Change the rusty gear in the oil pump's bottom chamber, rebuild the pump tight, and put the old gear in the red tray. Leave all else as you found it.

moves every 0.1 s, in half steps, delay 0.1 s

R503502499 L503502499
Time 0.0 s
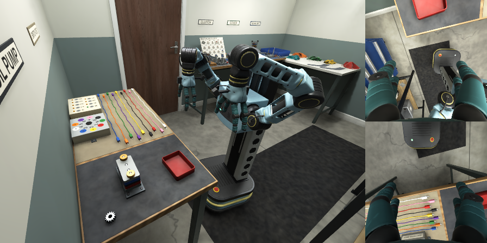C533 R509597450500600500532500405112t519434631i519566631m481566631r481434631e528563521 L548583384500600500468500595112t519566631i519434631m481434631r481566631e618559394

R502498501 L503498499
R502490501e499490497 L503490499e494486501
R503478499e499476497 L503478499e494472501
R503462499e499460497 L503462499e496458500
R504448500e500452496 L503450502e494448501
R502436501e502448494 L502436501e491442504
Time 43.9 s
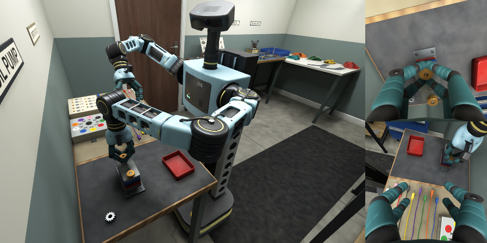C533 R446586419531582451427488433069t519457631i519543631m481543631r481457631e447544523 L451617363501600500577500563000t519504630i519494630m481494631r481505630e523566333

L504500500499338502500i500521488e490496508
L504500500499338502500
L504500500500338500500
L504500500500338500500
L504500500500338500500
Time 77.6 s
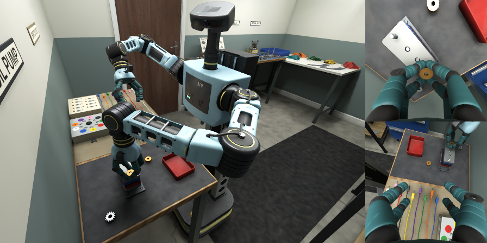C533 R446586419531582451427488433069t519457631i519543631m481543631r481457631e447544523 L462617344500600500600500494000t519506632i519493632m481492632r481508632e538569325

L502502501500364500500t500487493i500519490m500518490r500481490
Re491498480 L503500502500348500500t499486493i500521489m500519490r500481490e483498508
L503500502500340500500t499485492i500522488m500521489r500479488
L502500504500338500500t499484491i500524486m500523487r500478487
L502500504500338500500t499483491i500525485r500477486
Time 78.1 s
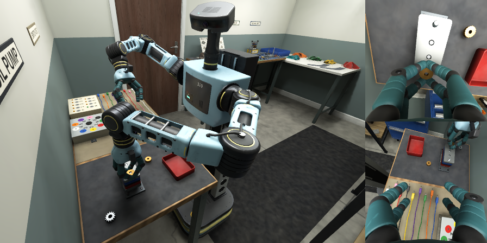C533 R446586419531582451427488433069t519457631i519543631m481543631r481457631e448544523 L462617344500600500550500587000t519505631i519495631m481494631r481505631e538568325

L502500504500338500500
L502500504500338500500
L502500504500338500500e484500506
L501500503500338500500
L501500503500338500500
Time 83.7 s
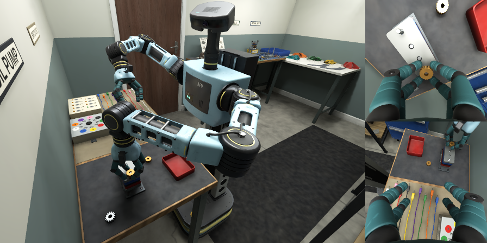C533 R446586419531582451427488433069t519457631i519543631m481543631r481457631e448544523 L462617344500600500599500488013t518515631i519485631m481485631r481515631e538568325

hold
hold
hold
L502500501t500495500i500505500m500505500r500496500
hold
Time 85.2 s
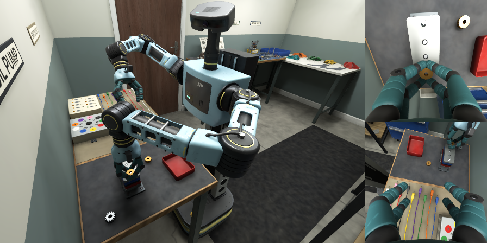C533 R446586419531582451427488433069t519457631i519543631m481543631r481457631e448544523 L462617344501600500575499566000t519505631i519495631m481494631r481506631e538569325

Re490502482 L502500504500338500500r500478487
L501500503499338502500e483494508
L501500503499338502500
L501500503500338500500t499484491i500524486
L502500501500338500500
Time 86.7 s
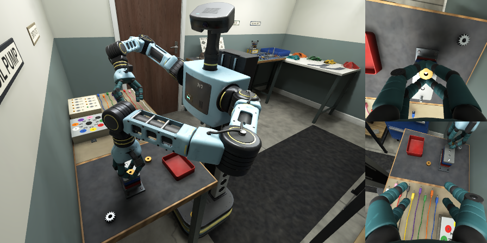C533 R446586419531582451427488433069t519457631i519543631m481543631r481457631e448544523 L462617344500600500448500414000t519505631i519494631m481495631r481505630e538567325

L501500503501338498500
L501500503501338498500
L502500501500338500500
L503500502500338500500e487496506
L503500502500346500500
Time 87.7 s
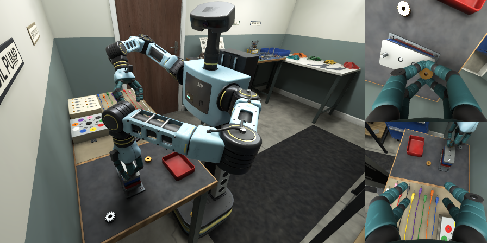C533 R446586419531582451427488433069t519457631i519543631m481543631r481457631e448544523 L462617344500600500582500443000t519505631i519495631m481495631r481505630e538566325

hold
L502500504500506500500m500523486r500479487
L502500504500518500500t500490494i500516490m500516490r500485491
L503500502500560500500t500501498i500502497m500502497r500498498
L503500502500604500500t500509500i500492500m500492500r500508500
L503500502500638500500t499509501i500491501m500490501r500508501
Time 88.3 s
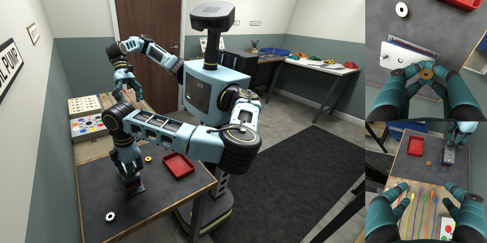C533 R446586419531582451427488433069t519457631i519543631m481543631r481457631e447544523 L462617344500600500565500424000t519507630i519493630m481493630r481508630e538566325

L503500502500654500500i500491501r500507501
L503500502500660500500t499504501m500494501
L502502501502662501500t500501500i500498500m500498500
L502502501502662501500
L503502502500662500500i500501500e487502506
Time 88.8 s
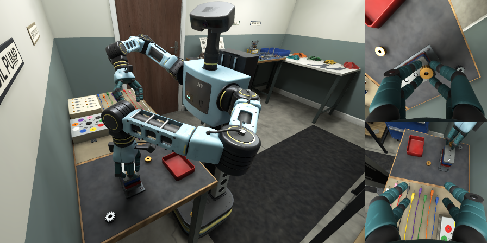C533 R446586419531582451427488433069t519457631i519543631m481543631r481457631e448544523 L462616344500600501464501407014t518514631i519485631m481485631r481514631e538567325

L503500502499662502500
L503500502499662502500
L504500500501662503500
L504502500500662500500
L504502500500662500500
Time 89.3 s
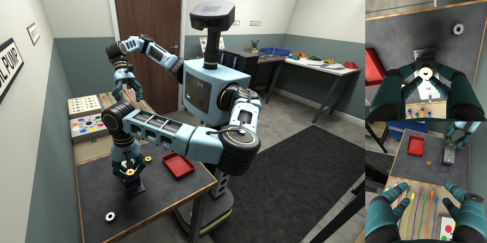C533 R446586419531582451427488433069t519457631i519543631m481543631r481457631e447544523 L462616344500600500400500491013t519514631i519485631m481485631r481515631e538567325

L503502502500662500500
L503500502500660500500
L503500502502660501500
L503500502502662501500
L503500502502662501500
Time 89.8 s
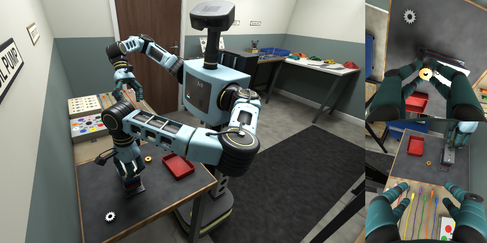C533 R446586419531582451427488433069t519457631i519543631m481543631r481457631e447544523 L462616345500600500448500585013t519514631i519485631m481485631r481515631e538568325

L503502502499662502500e483498508
L503502502499662502500
L503500499500662500500
L503498499500662500500
L504500500502662501500
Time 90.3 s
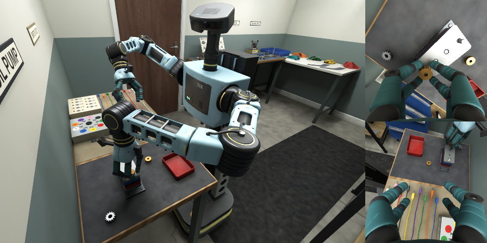C533 R446586419531582451427488433069t519457631i519543631m481543631r481457631e448545523 L462616344500600500553500585013t519514631i519485631m481485631r481515631e538568325

L503502502502662501500
L503502502500662500500
L503502502500654500500
L503500502500612500500
L503500502500564500500
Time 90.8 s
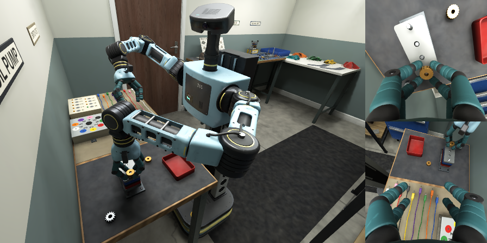C533 R446586419531582451427488433069t519457631i519543631m481543631r481457631e448545523 L462616344500600500600500503013t519514631i519485631m481485631r481515631e538569325

hold
hold
hold
hold
Lt500495500i500505500m500505500r500495500
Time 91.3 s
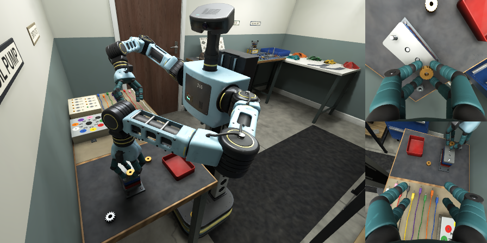C533 R446586419531582451427488433069t519457631i519543631m481543631r481457631e448545523 L462616345500600500599500484013t519514631i519486631m481485631r481515631e538569325

hold
Lt500495500i500505500m500505500r500495500
L503502502500498500500t500494500i500506500m500505500r500494500
L502502501500494500500t500494500i500505500m500505500r500494500
L502502501500484500500i500505500m500501500r500494500
L503502502500444500500t500493497i500509496m500510496r500490496
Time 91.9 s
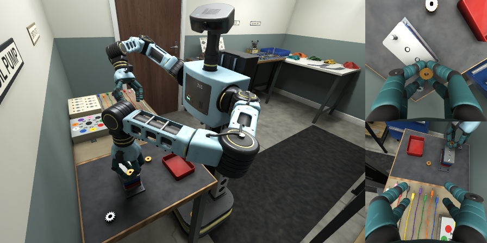C533 R446586419531582451427488433069t519457631i519543631m481543631r481457631e448545523 L462616344500600500599500487000t519507632i519492632m481492632r481508632e538569325

L503502502500400500500t500487493i500518491m500518491r500481490
L503502502500364500500t500482490i500525485m500525486r500475485
L503500502500348500500t500484492i500523487m500522488r500478487
L503500502500340500500t499484491i500524486m500524486r500476486
L502500504500338500500r500477486
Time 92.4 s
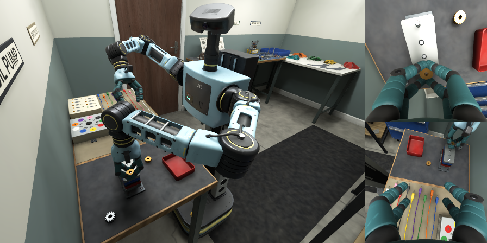C533 R446586419531582451427488433069t519457631i519543631m481543631r481457631e448545522 L462616344500600500575499566000t519505631i519494631m481494631r481505631e538569325

L502500504500338500500e487498506
L502500504500338500500
L501500503500338500500
L501500503498338499500
L501500503498338499500
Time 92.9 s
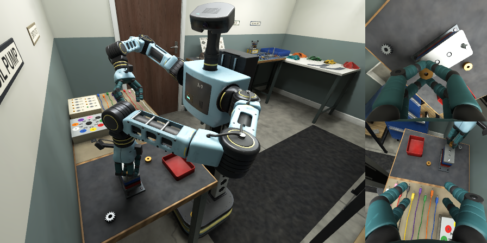C533 R446586419531582451427488433069t519457631i519543631m481543631r481457631e448544523 L462616344500600501474499597000t519505631i519494631m481495631r481505631e538569325

L501500503498338499500
L502500501500338500500
L502500501500338500500e483494508
L503500502500336500500
L502500501500336500500
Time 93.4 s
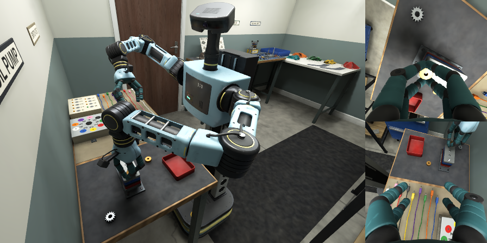C533 R446586419531582451427488433069t519457631i519543631m481543631r481457631e448545522 L462616344500600501405500531000t519504631i519494631m481495631r481505631e538568325

L503500502498338499500
L501500503500338500500
L502500504500338500500
L503500502500338500500
L503500502500338500500
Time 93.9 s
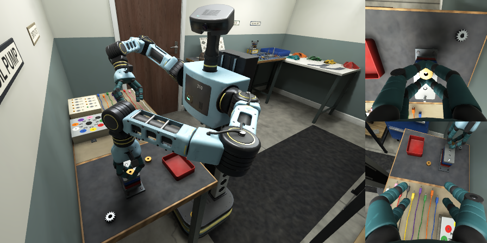C533 R446586419531582451427488433069t519457631i519543631m481543631r481457631e448546522 L462616344500600500431500428000t519504631i519494631m481495630r481505631e538568325

L502498501501338498500
L502498501500338500500
L503498502500338500500
L503498502500338500500e484496506
L503498502500346500500
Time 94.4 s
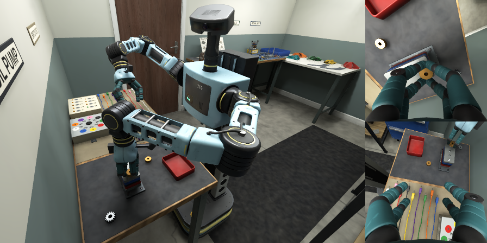C533 R446586419531582451427488433069t519457631i519543631m481543631r481457631e448545522 L462616344500600500534500406000t519505631i519494631m481495630r481505631e538567325

L503496502500386500500
L503492502
L503488502
L503484502t500486493i500521488m500520489r500480488
L503488502t500489495i500518491m500516492r500483491
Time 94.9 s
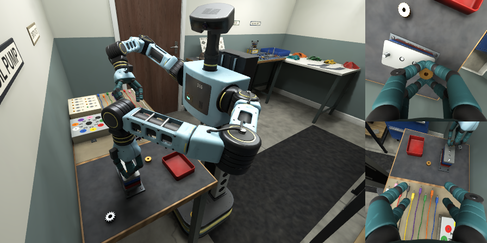C533 R446586419531582451427488433069t519457631i519543631m481543631r481457631e448545523 L462614344500600500582500442000t519505631i519494631m481495630r481505631e538566325

L503492502
Lt499487493i500520489m500519490r500481489
Lt499485492i500522487m500521488r500479488
Lt499484491i500524485m500523486r500477486
hold
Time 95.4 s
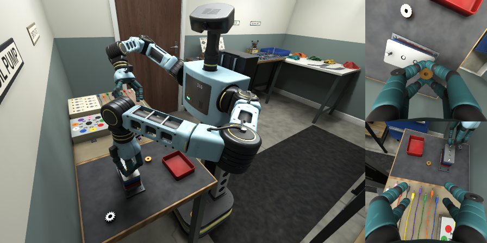C533 R446586419531582451427488433069t519457631i519543631m481543631r481457631e448545523 L462613345500600500582500442000t519505631i519494631m481495631r481505631e538565325

L504498500500502500500
L507488500500518500500i500524486
L514478497500536500500
L526478493500558500500
L544482488500576500500
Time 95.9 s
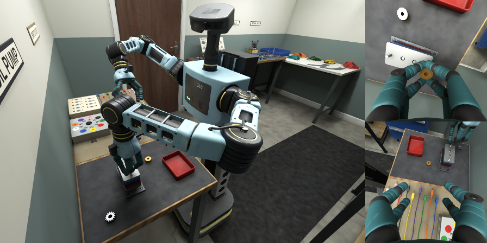C533 R446586419531582451427488433069t519457631i519543631m481543631r481457631e448545523 L464610344500600500568500427000t519505631i519494631m481495631r481505631e539565325

L565492480500600500500
L580498475500620500500
L583504475501626498500
L578508474501620498500
L568514479501606498500
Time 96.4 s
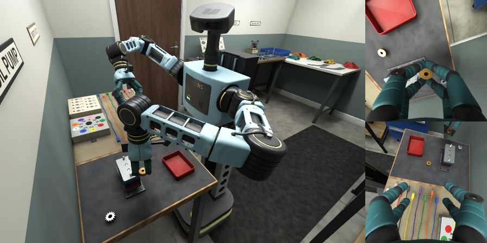C533 R446586419531582451427488433069t519457631i519543631m481543631r481457631e448545523 L478610339500600500496500400000t519505631i519494631m481495631r481505631e553567321

L558522483500596500500e541508495
L549532486500590500500
L541540488500588500500
L530546493500586500500
L522554495500588500500
